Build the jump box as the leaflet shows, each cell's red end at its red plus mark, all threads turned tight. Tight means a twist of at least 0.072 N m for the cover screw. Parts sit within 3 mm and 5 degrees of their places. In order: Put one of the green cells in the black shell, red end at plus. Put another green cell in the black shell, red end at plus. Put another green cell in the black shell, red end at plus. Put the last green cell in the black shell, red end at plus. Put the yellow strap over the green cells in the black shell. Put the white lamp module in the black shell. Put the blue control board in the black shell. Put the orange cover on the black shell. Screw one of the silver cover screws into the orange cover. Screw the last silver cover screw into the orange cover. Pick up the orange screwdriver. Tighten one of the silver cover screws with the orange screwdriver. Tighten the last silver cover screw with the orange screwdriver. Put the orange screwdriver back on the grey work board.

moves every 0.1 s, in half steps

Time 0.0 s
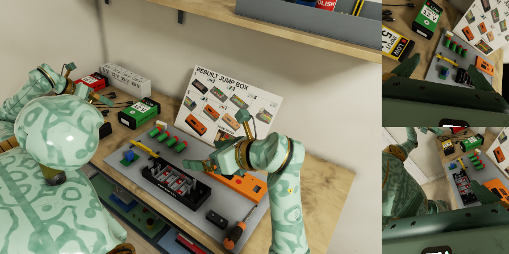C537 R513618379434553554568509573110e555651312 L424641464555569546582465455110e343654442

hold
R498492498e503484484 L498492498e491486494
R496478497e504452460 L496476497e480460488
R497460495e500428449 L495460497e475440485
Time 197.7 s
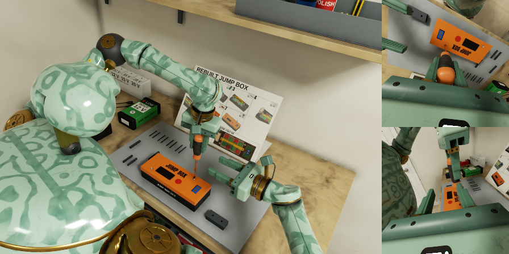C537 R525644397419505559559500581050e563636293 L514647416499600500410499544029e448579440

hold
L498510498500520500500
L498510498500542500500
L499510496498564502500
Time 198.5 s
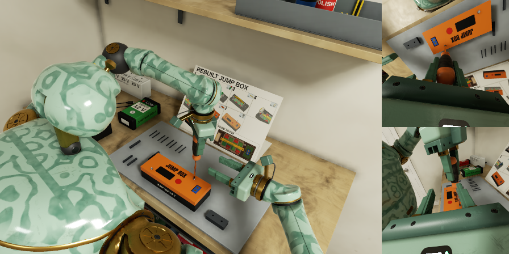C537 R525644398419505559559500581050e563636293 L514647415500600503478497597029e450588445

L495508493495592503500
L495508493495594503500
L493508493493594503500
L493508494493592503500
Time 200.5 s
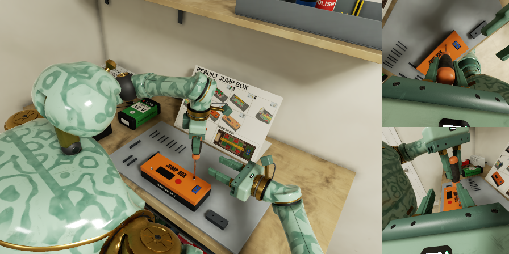C537 R525644397419505559559500581050e563636293 L512648417501600499486499401029e453616452

L502502500500592502500e505498497
L504502501500592502500e505502495
L504502499500586502500e505504495
L500498500500500500500e500500500
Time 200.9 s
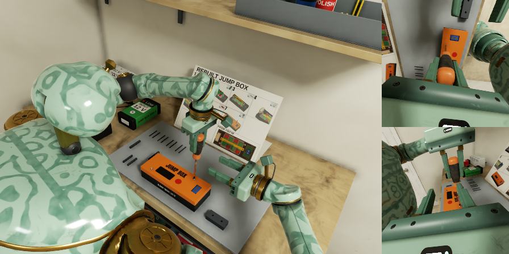C537 R525644397419505559559500581050e563636293 L513648417499600499434499425029e454615451

hold
hold
hold
hold
hold
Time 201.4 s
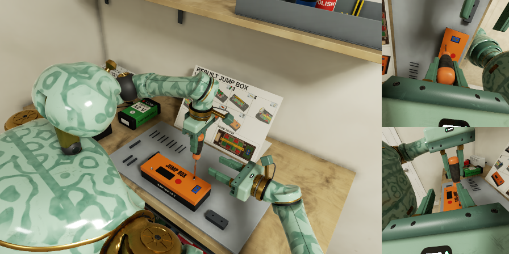C537 R526644397419505559559500581050e563636293 L513648417499600498446498416029e453615451

L498492500
L498486500500498498500
L498482498502488498500
L498484498502472500500
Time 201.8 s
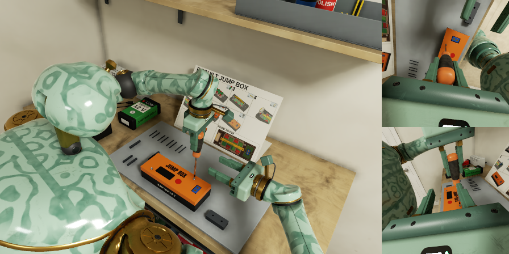C537 R526644398419505559559500581050e563636293 L513645417500600499452500412029e453613451

L498490498502446500500
L498496500502422498500
L498498500503408496500
L498498498503404496500
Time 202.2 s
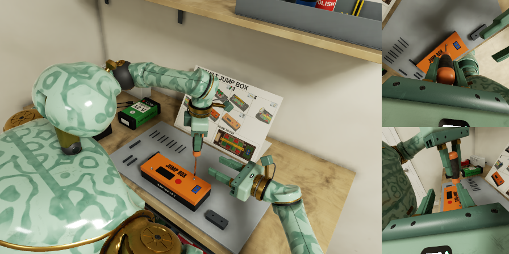C537 R526644398419505559559500581050e563636293 L513644417501600501511501401029e451605451

L496498497502402498500
L496500497502402498500
L496500497502402498500
L496498497502402498500
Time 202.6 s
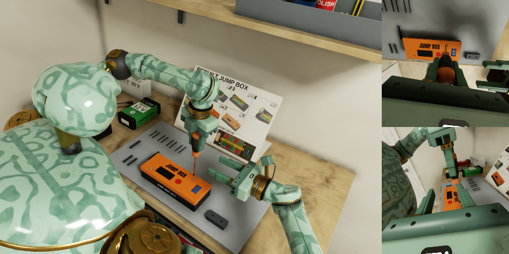C537 R526644398419505559559500581050e563636293 L512645416499600502576502435029e449595449

L498498498502408498500
L498498498502422498500
L498498498500448498500
L498498498500474498500
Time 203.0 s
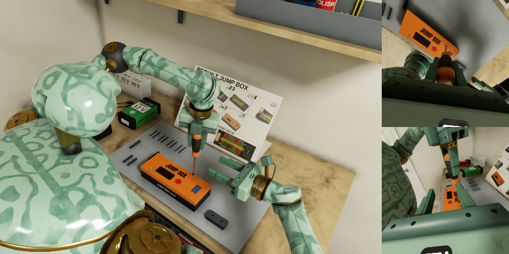C537 R526644397419505559559500581050e563636293 L512644416499600502598502479029e448588446

L498498500500490500500
hold
hold
L500500498
L503500496
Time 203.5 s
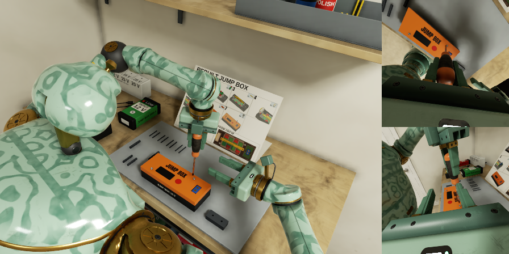C537 R526644398419505559559500581050e563636293 L512644416499600502598502482029e448587446

L505502495
L505506495
L502512498
L500514500
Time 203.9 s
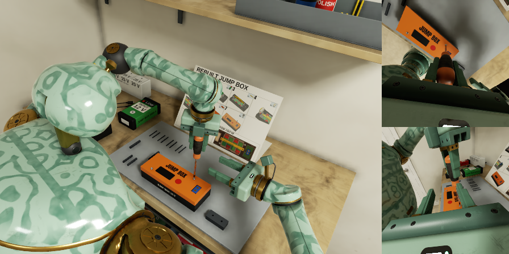C537 R526644397419505559559500581050e563636293 L514646415499600502598502482029e450588446

L498512500
L498508500
L498508500
hold
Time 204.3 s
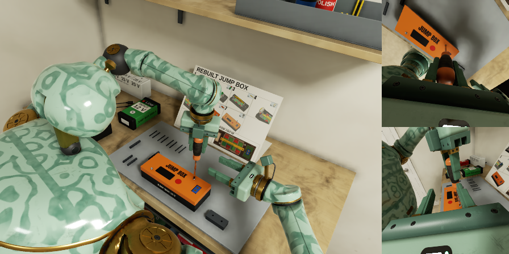C537 R525644397419505559559500581050e563636293 L513647415499600503598501482029e450589446

hold
L498508500500520500500
L496508499500542500500
L494508499500564502500
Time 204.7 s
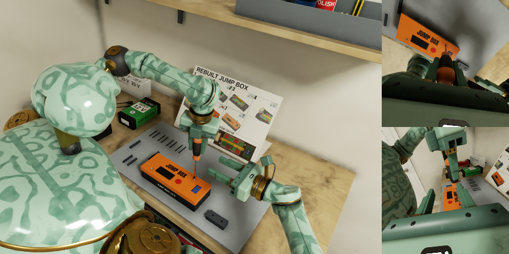C537 R525644397419505559559500581050e563636293 L513647415500600503592501461029e450591447

L494508499500582502500
R500498500 L492508498498592502500
L492506498497594504500
L492504500497594504500
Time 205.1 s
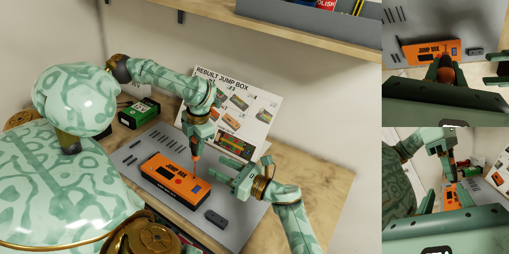C537 R526644397419505559559500581050e563636293 L512648415502600504548502412029e450599451

L500498500500476500500
hold
hold
hold
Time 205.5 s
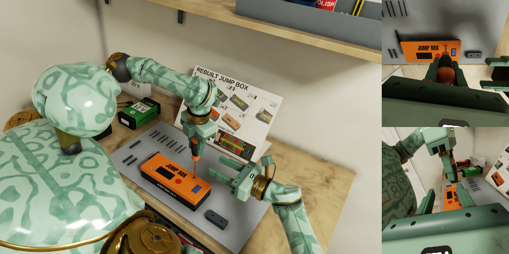C537 R526644397419505559559500581050e563636293 L512648415502600504563502423029e450597450

hold
L498496500
L498492498
L498482500
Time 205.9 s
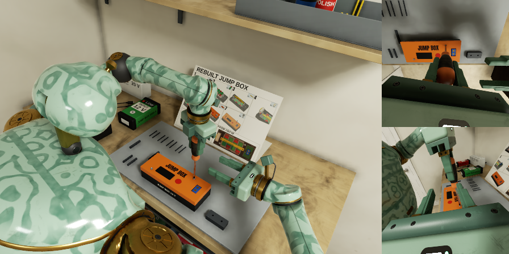C537 R526644398419505559559500581050e563636293 L512647415501600504563502423029e450597450

L496474499500498500500
L483472503498492500500
R498500500 L470476508496486497500
R493500505 L450482514495480497500
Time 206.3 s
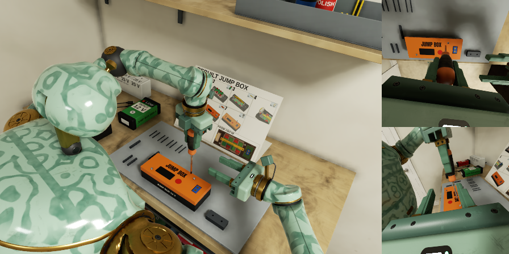C537 R525644398419505559559500581050e563636293 L508642416503600502569500428029e446593451

R484500509 L435490517492474498500
R464502525 L440496514492474500500
R443504541 L453498511494480501500
R426504554 L472500507498488502500
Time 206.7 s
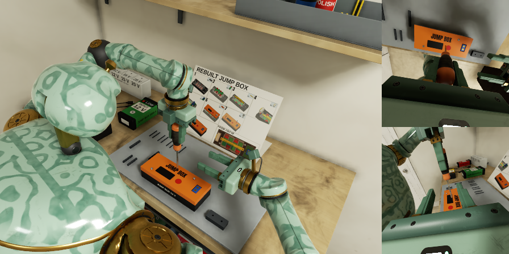C537 R516645405419505559559500581050e564638298 L496641419504600498581496441029e434591458

R416504561 L489500504
R412504560e501512576
R419504559e499506575
R434502546 L498498498
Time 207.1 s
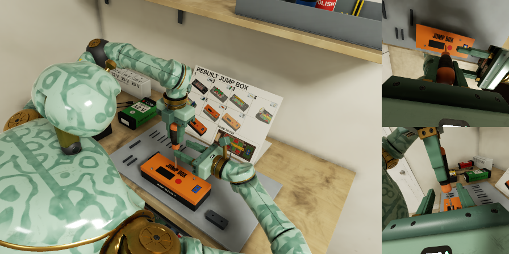C537 R498646418419505558558501581050e564641314 L496641419503600498581496442029e433591459

R455502532
R476502516 L498498498500500498500
R491500504
hold
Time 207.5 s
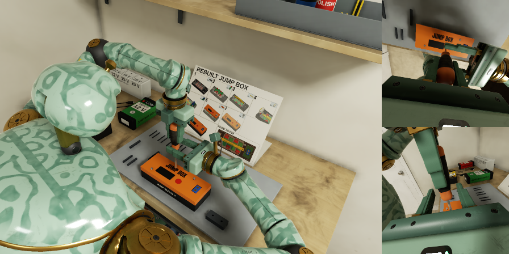C537 R493646421419505559559501581050e563642321 L495641419504600498581496442029e433591459

hold
R500500500500500500460
R500500500500500500460
R498498500500500500464
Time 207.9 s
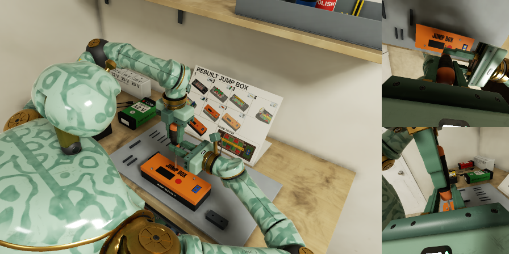C537 R493646421419505559559501581027e563642321 L495641419504600498581496442029e433591459

hold
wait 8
L500500500500500500526
hold
hold
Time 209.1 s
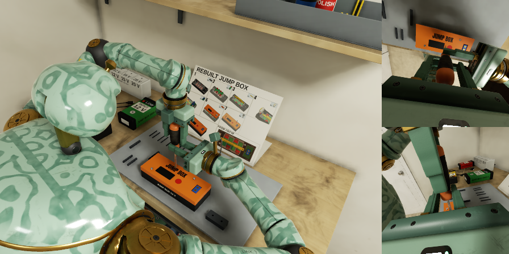C537 R493646421419505559559501581027e563642321 L495641419503600498581496442055e433591459

hold
L500494498
L500486498
L498468500
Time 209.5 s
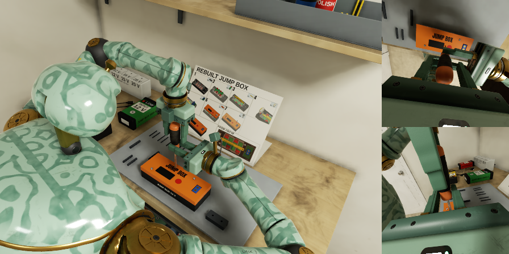C537 R493646421419505559559501581027e563642321 L496639419503600498581496442055e433590459

L498440500
L498420500
L498416500
L492432509499508496500
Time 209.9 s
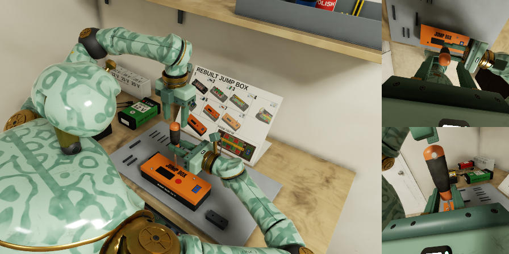C537 R493646421419505559559501581027e563642321 L495622420504600497580495441055e431581455

R498500498500500498500 L481458525495522487500
R505504495502500490500 L466480546493538476500
R519510486505498476500 L452492566493554464500
R534518472506494458500 L444496576495562456500
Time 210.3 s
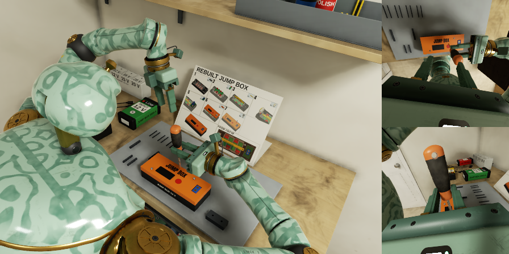C537 R495647419420511558558494581027e564639319 L488618429521597490559480422055e417590464

R549524461508490442500 L441496578499562453500
R558530455509484435500 L439498577504562452500
R563532452510480433500 L439502579508560449500
R563530452508476432500 L441516580511556445500
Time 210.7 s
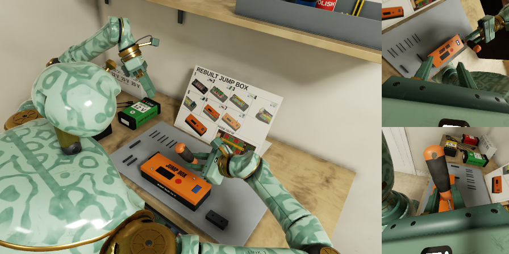C537 R509655409429548552535461585027e567624311 L473618450552582475501470404055e391614471

R563528452503472433500e500438480 L442540576515554446500
R555526458501474443500e498448487 L450550565518542453500
R539518469500480461500 L467542542515526468500e423534468
R527510477499484475500 L483532523510516482500e455518479
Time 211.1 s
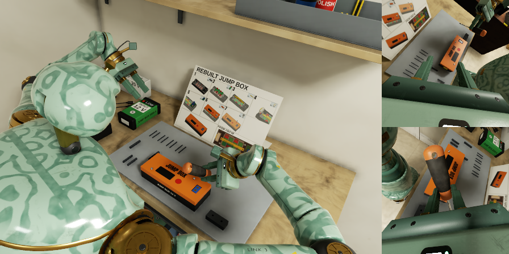C537 R519659401443571541504452588027e567614308 L463627462568567469469487406055e369630465

R524508482498486479500 L489528516507514485500e496554489
R522510484498486479500 L486530520507512485500e523596488
R522508484500486480500 L483530523505510485500e536606483
R527510477499482473500 L484536519505510485500e542602476
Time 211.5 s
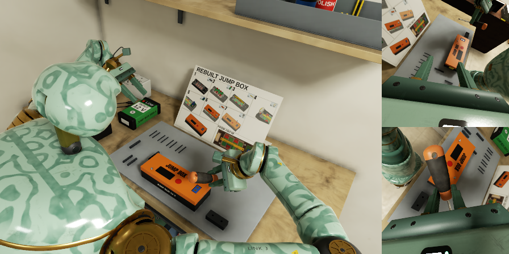C537 R525662397451580535487453587027e566611307 L460634467572560466460496408055e371646462

R546518463496470460500 L489556514506508489500e547604469
R563524452490458449500 L494562511506504493500e544590466
R568526447486452446500 L499542504e530554475
R566530446484450448500 L500520498e515522489
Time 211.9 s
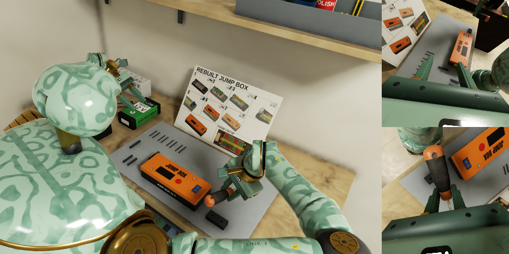C537 R538667387475595517446471579027e565605307 L459644469574557465458500409055e379664455

R566542448481450453500
R558558455479456461500
R541574468483468472500
R523580478489480483500
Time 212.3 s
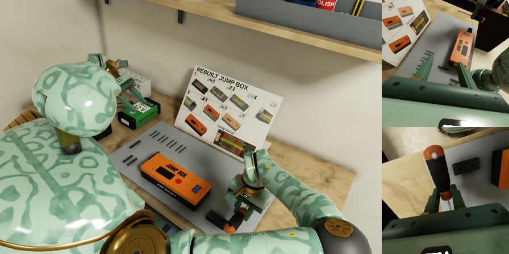C537 R549681379498600501421498562027e565603310 L459645469574558465458500409055e380665455

R508578489495492493500
R501568496
R498550498
R498528500
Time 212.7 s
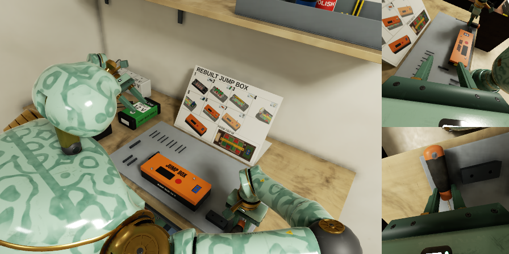C537 R550695378500600499420500560027e566609314 L459645469574558465458500409055e380665455

R498510500
hold
hold
R500498500500498498517
hold
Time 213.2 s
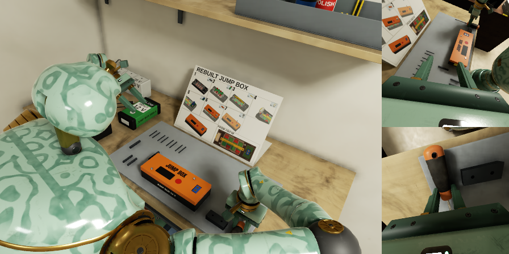C537 R550696378500600500420500560028e566610314 L459645469574558465458500409055e380665455

R498498500500500500500
R498500498
R500498498
R500490500
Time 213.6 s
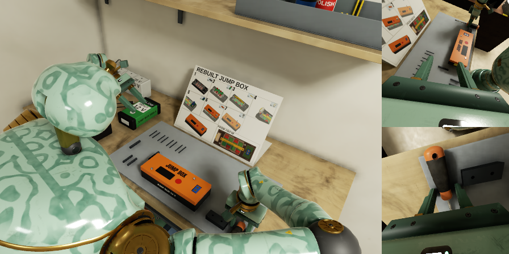C537 R550696378500600499420500560044e566610314 L459645469574558465458500409055e380665455

R500474500
R500450500
R500430500
R500418500
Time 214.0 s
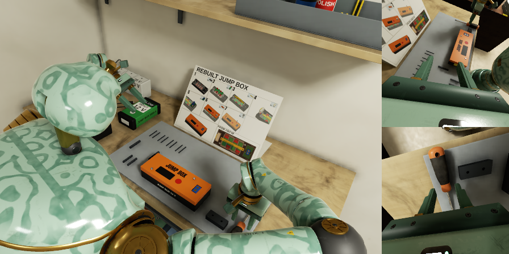C537 R550685378500600500420500560044e565605312 L459645469574558465458500409055e380665455

R500412500500500498536
R502410500505500495500
R504412503512500490500e486458471
R505414505520500482500
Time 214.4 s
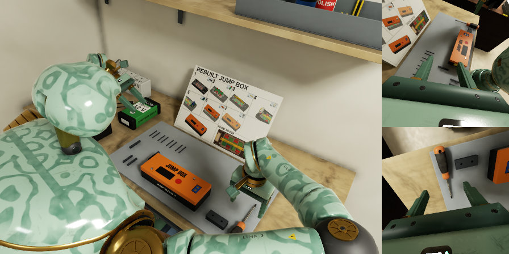C537 R550666378504600505420501560080e563596306 L459645469574558465458500409055e380665455

R505424507528500475500
R506444509530500471500
R507466507530500473500
R505484507525500477500
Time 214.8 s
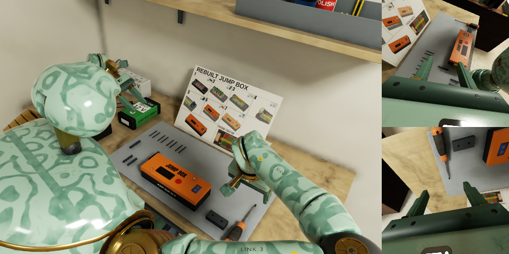C537 R552653380524594526420504561080e561593297 L459645469574558465457500409055e380665455

R503494505520500482500
R502496502512500490500
hold
R500500500500500498500
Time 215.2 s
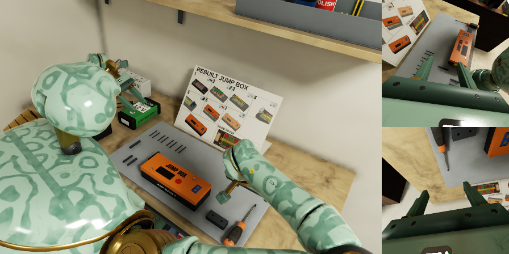C537 R552652380532588535421505561080e561594294 L459645469574558465458500409055e380665455

R500500500
hold
hold
hold
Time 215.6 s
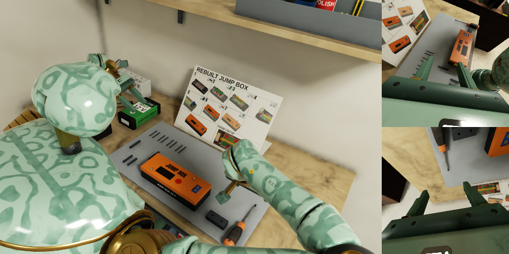C537 R552652381533588535421505561080e561594294 L459645469574558465458500409055e380665455

hold
hold
hold
hold
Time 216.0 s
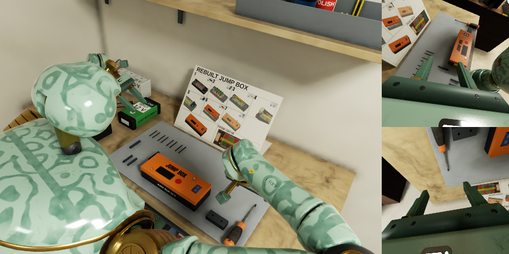C537 R552652381533588535421505561080e561594294 L459645469574558465458500409055e380665455

done
